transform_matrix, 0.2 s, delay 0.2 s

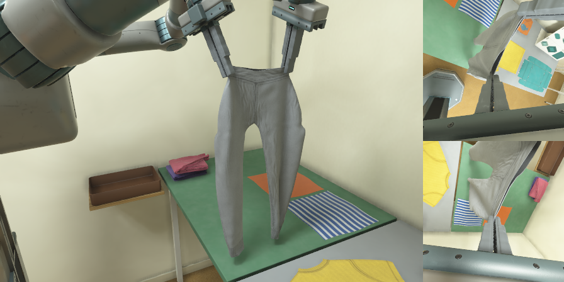R 641 -201 1345, 18 35 -92, 0 93 36, 3. L 472 -167 1346, 20 -33 -92, 38 -84 39, 3. Base. Camera 62 -746 1414, 50 80 -33, 84 -54 -3
right matrix: -0.984 0.004 0.179 0.641 0.068 0.934 0.352 -0.201 -0.166 0.358 -0.919 1.345; gripper: 0.003
left matrix: 0.904 0.378 0.200 0.472 0.426 -0.841 -0.334 -0.167 0.042 0.387 -0.921 1.346; gripper: 0.003
base: 0.000 0.000 0.000

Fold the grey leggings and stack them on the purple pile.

right matrix: -0.984 -0.004 0.175 0.644 0.060 0.933 0.354 -0.195 -0.165 0.359 -0.919 1.310; gripper: 0.000
left matrix: 0.903 0.377 0.204 0.475 0.427 -0.841 -0.333 -0.161 0.046 0.388 -0.921 1.310; gripper: 0.000
